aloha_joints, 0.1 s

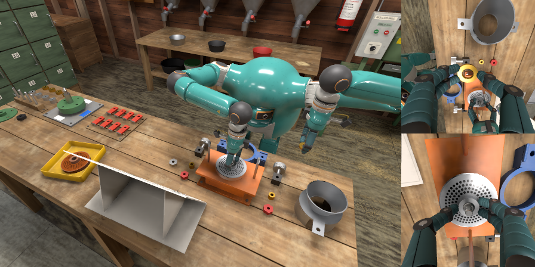R joints 129 41 -80 89 106 -92 -104, 496 1 117, -2 -3 -100, -100 0 2, 35, tips 0 -26 146, 12 26 147, -12 26 147. L joints 140 82 -79 110 -59 103 62, 428 221 244, 0 0 -100, 100 0 0, 30, tips 0 25 145, 12 -23 146, -12 -22 146. Torso joints 372. Base. Camera 1025 134 726, -68 -34 -66, -44 90 -1
[2.448, 1.435, -1.377, 1.925, -1.037, 1.797, 1.082, 0.24, 0.000, 0.025, 0.145, 0.012, -0.023, 0.146, -0.012, -0.022, 0.146, 2.249, 0.714, -1.393, 1.548, 1.844, -1.611, -1.815, 0.28, 0.000, -0.026, 0.146, 0.012, 0.026, 0.147, -0.012, 0.026, 0.147, 0.372, 0.000, 0.000, 0.000]

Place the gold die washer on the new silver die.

[2.448, 1.435, -1.377, 1.925, -1.037, 1.797, 1.082, 0.12, 0.000, 0.015, 0.142, 0.012, -0.015, 0.144, -0.012, -0.015, 0.144, 2.272, 0.716, -1.405, 1.539, 1.865, -1.613, -1.823, 0.40, 0.000, -0.035, 0.145, 0.012, 0.033, 0.147, -0.012, 0.033, 0.147, 0.372, 0.000, 0.000, 0.000]
